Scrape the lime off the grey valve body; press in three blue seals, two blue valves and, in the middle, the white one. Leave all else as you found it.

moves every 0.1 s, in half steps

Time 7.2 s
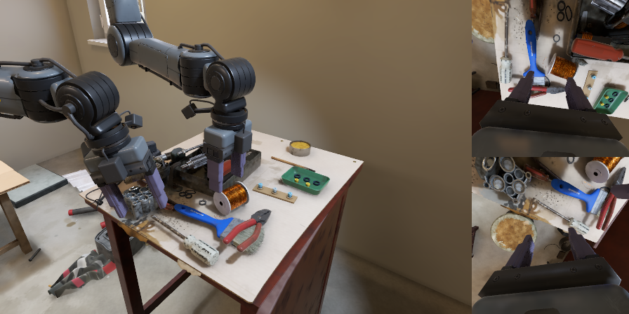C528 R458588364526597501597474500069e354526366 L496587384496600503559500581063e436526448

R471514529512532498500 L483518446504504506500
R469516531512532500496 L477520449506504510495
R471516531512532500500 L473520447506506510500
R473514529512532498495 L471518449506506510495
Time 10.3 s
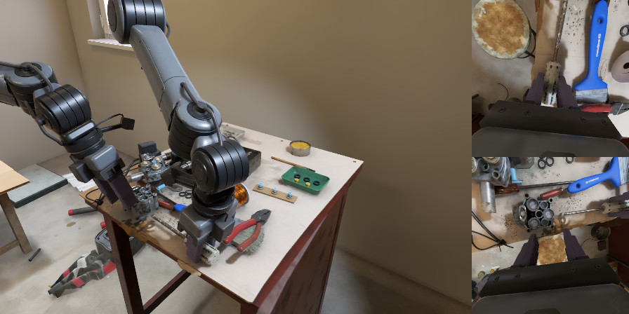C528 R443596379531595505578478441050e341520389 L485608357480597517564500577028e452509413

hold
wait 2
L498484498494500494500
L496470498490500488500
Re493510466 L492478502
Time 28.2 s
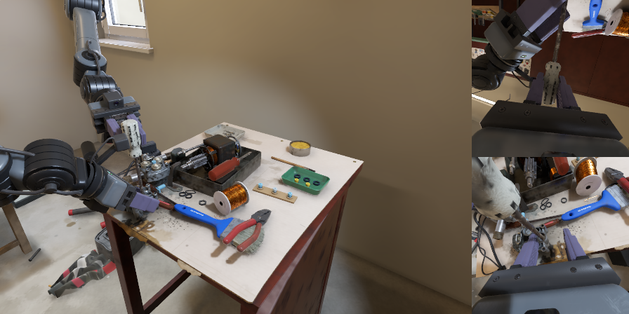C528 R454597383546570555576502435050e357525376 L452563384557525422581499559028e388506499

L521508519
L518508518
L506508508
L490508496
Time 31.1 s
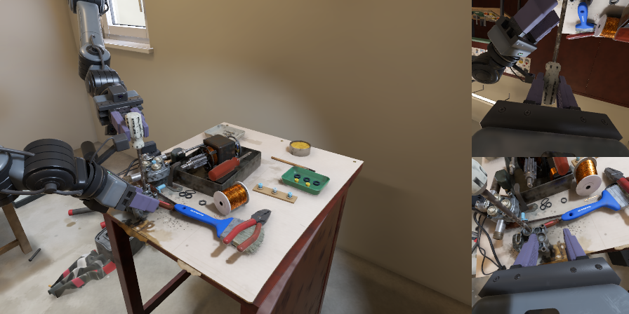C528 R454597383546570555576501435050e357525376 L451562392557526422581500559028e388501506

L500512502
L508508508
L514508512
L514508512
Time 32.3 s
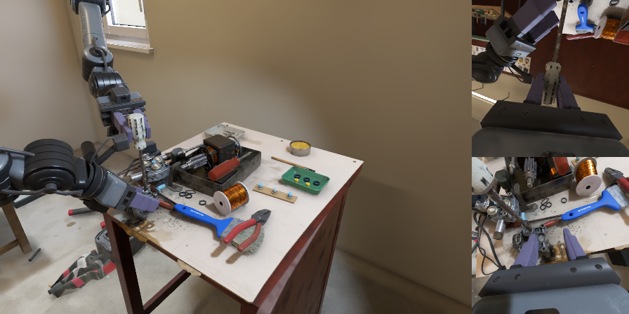C528 R454597383546570555576501435050e357525376 L452563393556525421581502558028e389501506

L506508508
L490508496
L478508487
L480506487
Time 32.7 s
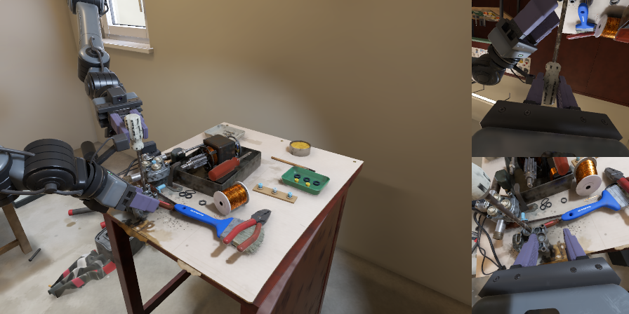C528 R454597383546570555576502435050e357525376 L450563391558525422581498559028e388501505

L490506496
L508506510
L521506519
L518506518
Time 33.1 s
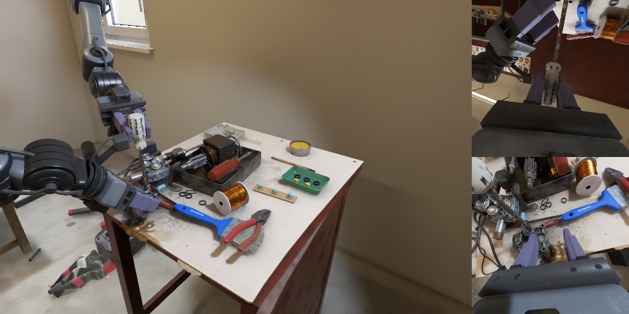C528 R454597383546570555576502435050e357525376 L452563393556525421581502558028e389501506

L506506508
L490506494
L478506485
L478506485
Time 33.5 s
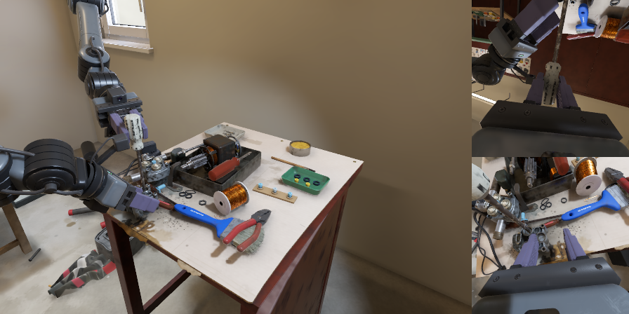C528 R454597383546570555576502435050e357525376 L450563391557525422581499559028e388501505

L492506496
L508506510
L523506519
L520506517
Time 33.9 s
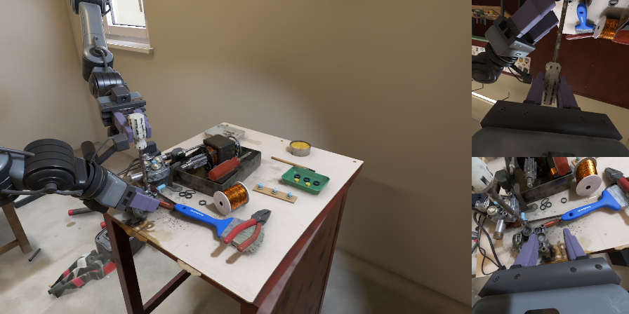C528 R454597383546570555576501435050e357525376 L452563393556525421581502558028e389501506

hold
hold
hold
L490506494
L476506485
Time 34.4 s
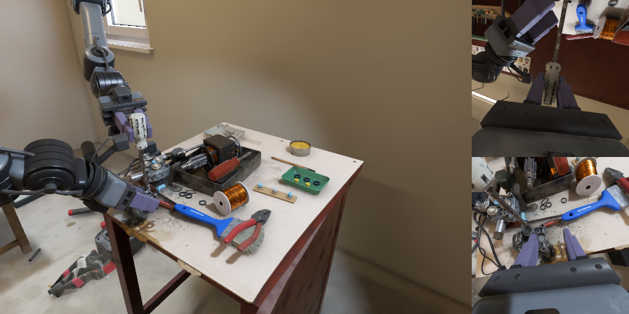C528 R454597383546570555576502435050e357525376 L452563393557525421581501559028e389501506

L478506487
hold
L502500504
L508490508
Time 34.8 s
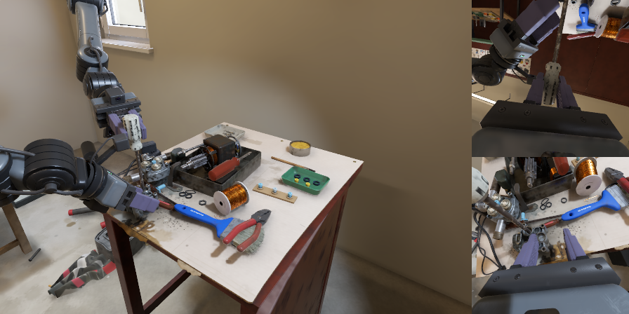C528 R454597383546570555576502435050e357525376 L450563391557526422581499559028e388501505

L508478508
L500472502
L484484494
L472498489
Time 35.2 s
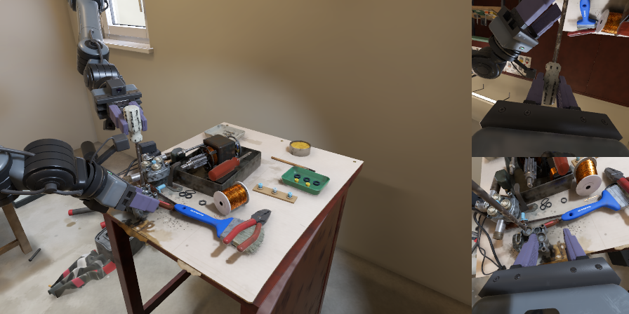C528 R454597383546570555576501435050e357525376 L450558392556526422581500559028e387499507

L478506491
L492508498
hold
L500502500
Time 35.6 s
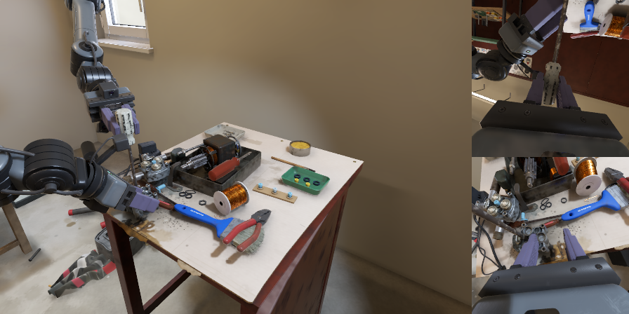C528 R454597383546570555576501435050e357525376 L447559391557526422581500559028e386499506

hold
hold
L500494500
L502488502
L514492508
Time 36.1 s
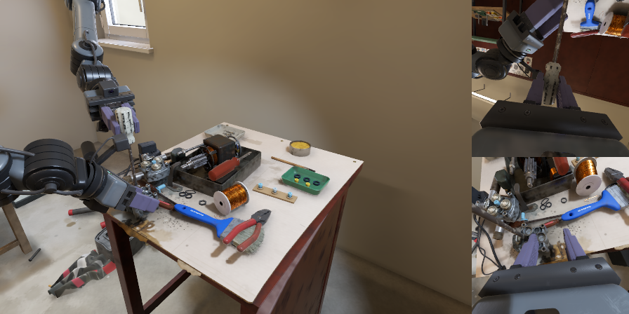C528 R454597383546570555576501435050e357525376 L447558391557526422581500559028e386499506

L526500513
L520508509
L508514504
L500518500
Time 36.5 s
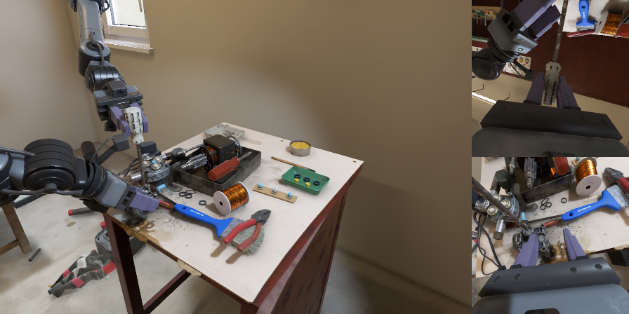C528 R454597383546570555576501435050e357525376 L451560392557526422581500559028e388500507

L500518500
L498516502
L500512502
L508508506
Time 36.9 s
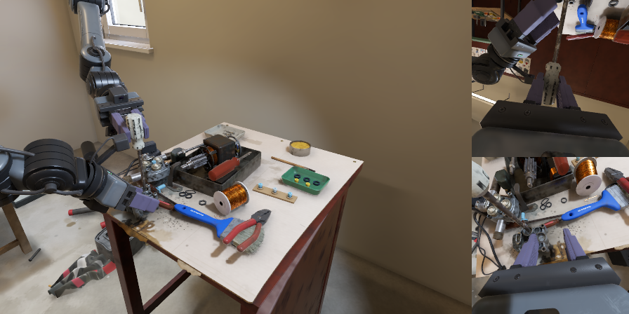C528 R454597383546570555576501435050e357525376 L451563392557526422581500559028e388501506

L514506512
L512506512
L502506504
L488506492
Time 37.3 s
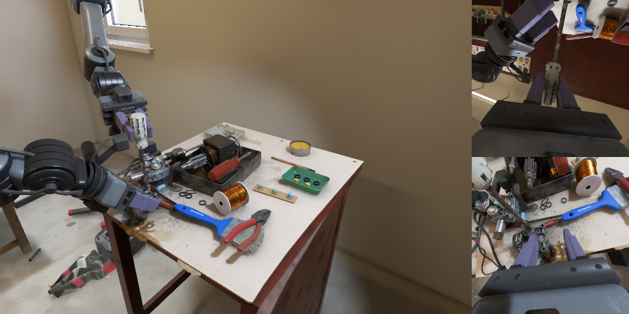C528 R454597383546570555576501435050e357525376 L452563393556525421581502558028e389501507

L474506483
L476506485
L490506496
L510506510
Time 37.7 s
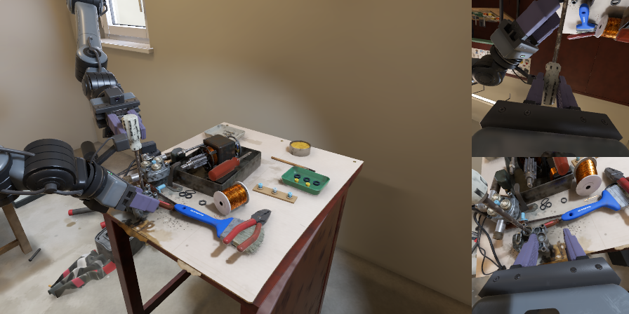C528 R454597383546570555576502435051e357525376 L450563391558525422581498559028e387501505

L523506519
L520506517
L506506508
L488506494
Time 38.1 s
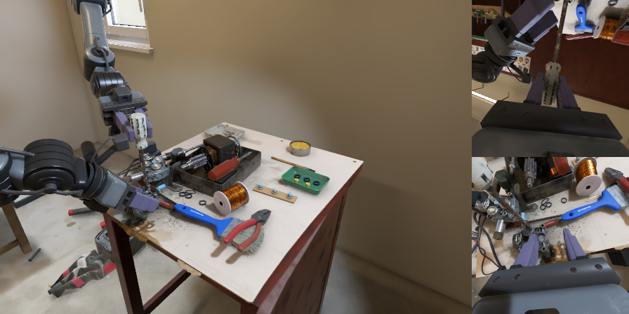C528 R454597383546570555576502435050e357525376 L452563393556525421581502558028e390501507

L474506483
L476506485
L488506494
hold
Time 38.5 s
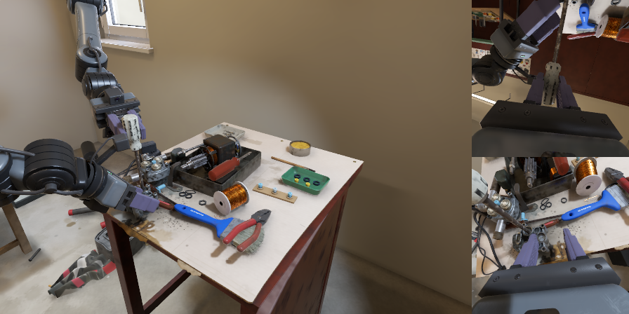C528 R454597383546570555576502435050e357525376 L449563391558525422581498559028e387501504

hold
L510508512
L523508521
L523508519
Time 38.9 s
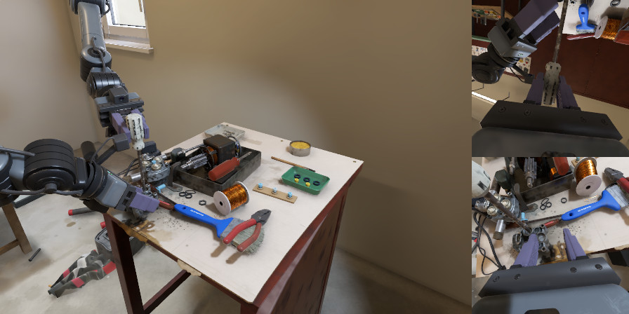C528 R454597383546570555576501435050e357525376 L452563393556525421581502559028e389501506

L506508508
L488508494
L474508483
L474508485
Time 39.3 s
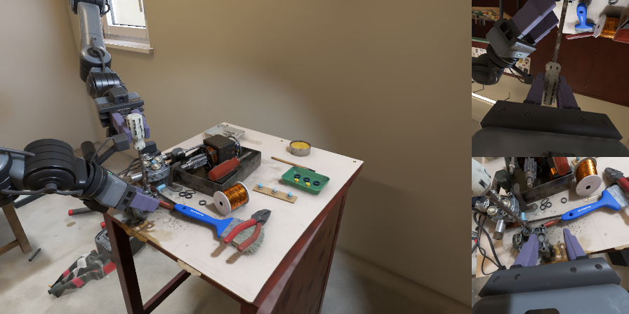C528 R454597383546570555576502435050e357525376 L450563392557525422581499559028e388502505

L488508496
L508508512
L523508521
L523508519
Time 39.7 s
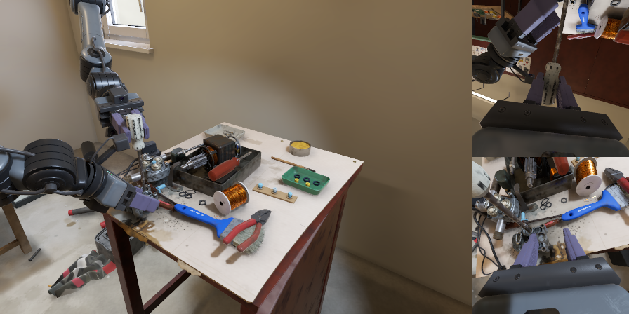C528 R454597383546570555576502435050e357525376 L452563393556525421581501559028e389501506

L506508508
L486508494
L472508483
L474506485
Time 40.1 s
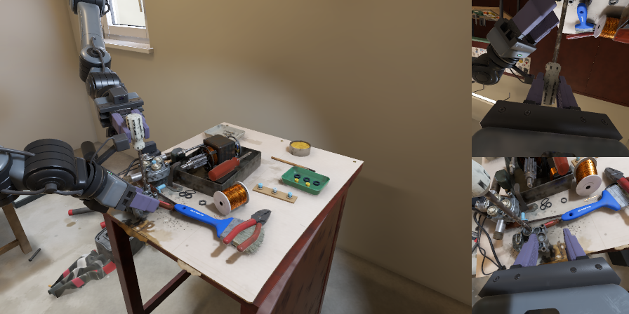C528 R454597383546570555576502435050e357525376 L450563392557525422581499559028e388501505

L490506496
L510508512
L523508521
L521506519
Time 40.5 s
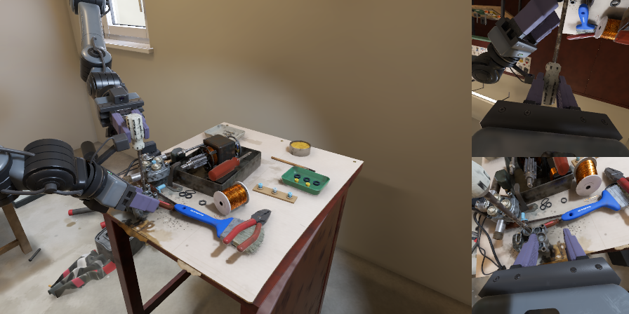C528 R454597383546570555576501435050e357525376 L452563393556525421581502559028e389501506

hold
L498500500
L492492494
L492482494e484492496
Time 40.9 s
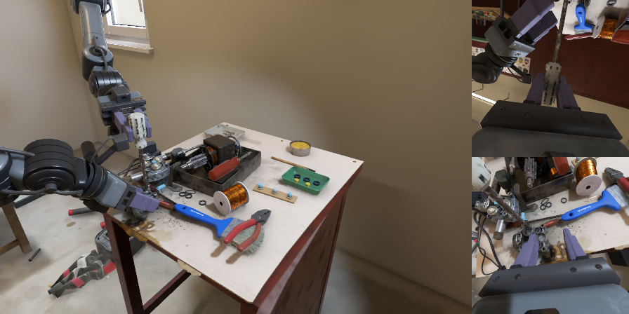C528 R454597383546570555576502435050e357525376 L452562393557526422581500559028e389501506

L494480496
L496486500
L500490500
L500494500
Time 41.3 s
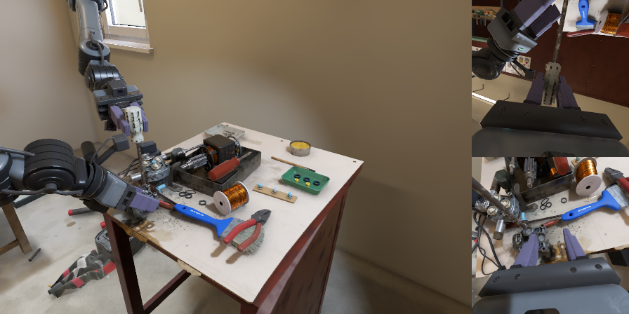C528 R454597383546570555576501435050e357525376 L451559392557526422581500559028e387500507

hold
hold
hold
hold
L516498486
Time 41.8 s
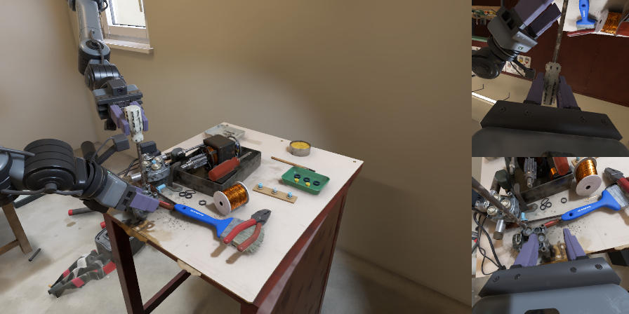C528 R454597383546570555576501435050e357525376 L451559392557526422581500559028e387499507

L527498469
L515500460
L493504464
L489508478
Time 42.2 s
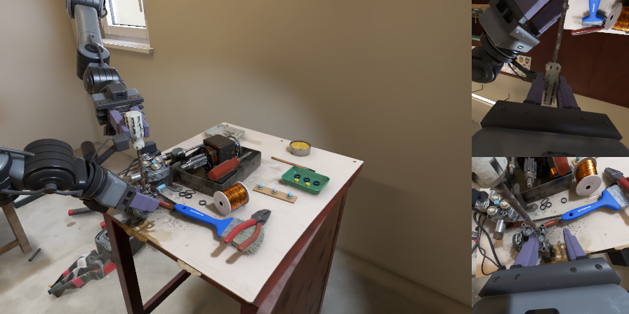C528 R454597383546570555576501435050e357525376 L453559384557526422581500559028e388504501

L496512494
L498516502
L500516502
L500516500
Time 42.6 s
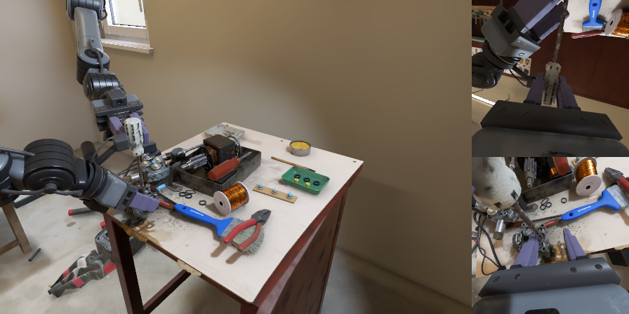C528 R454597383546570555576501435050e357525376 L453562384557526422581500559028e388505500

L500514502
L508508508
L514508512
L512508512
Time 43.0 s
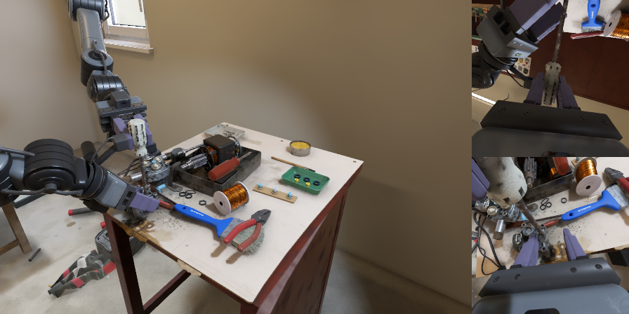C528 R454597383546570555576501435050e357525376 L455563385556525421581502558028e389506500

L502508506
L488508494
L474508485
L476508485
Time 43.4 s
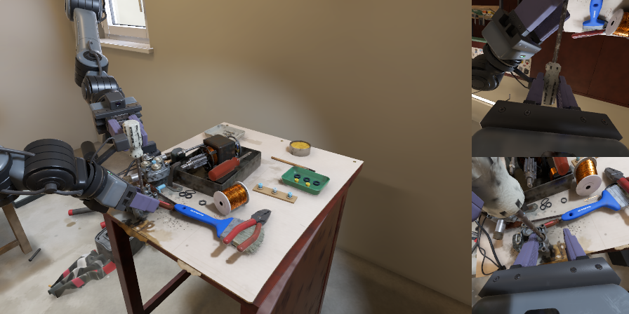C528 R454597383546570555576502435050e357525376 L452563383557525422581499559028e388506498

L490508496
L508508510
L523508521
L521508519
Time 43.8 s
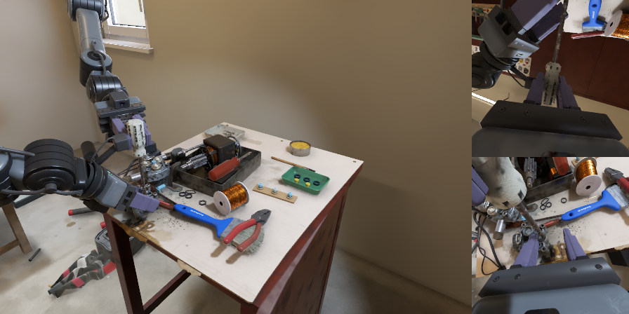C528 R454597383546570555576501435050e357525376 L454563385556525421581502558028e389506500

L506508508
L486508494
L474508485
L476508487
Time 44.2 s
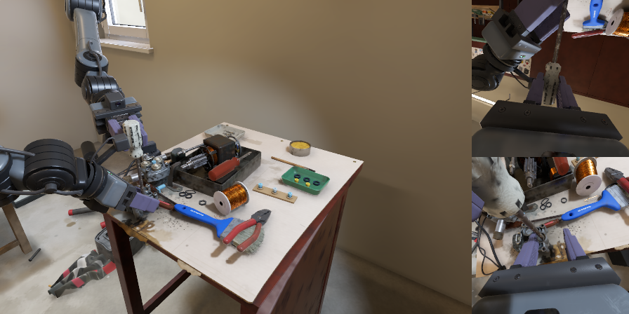C528 R454597383546570555576502435050e357525376 L452563383557525422581499559028e388506498

L490508496
L508508510
L523508519
L521506519
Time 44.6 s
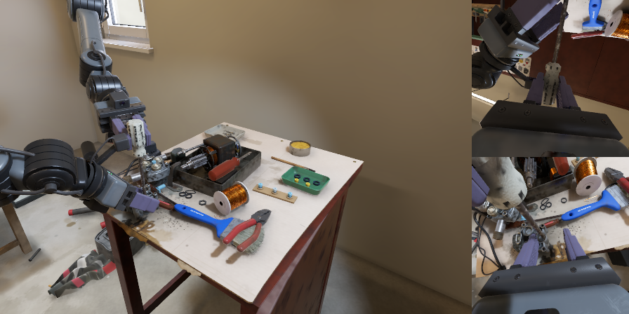C528 R454597383546570555576501435050e357525376 L455563385556525421581502558028e389506500

L506508510
L486508494
L474508483
L474506485
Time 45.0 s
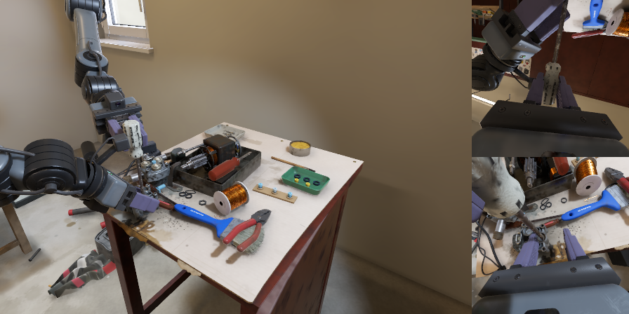C528 R454597383546570555576502435050e357525376 L452563383557525422581499559028e388506498

L488506496
L508508512
L523508521
L521506519
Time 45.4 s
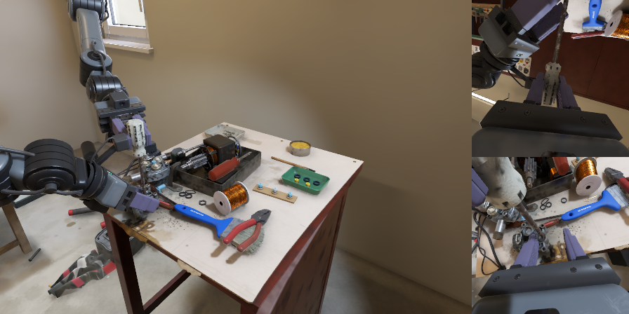C528 R454597383546570555576501435050e357525376 L454563385556525421581502558028e389506500

L506506508
L488508494
L474506485
L474506487
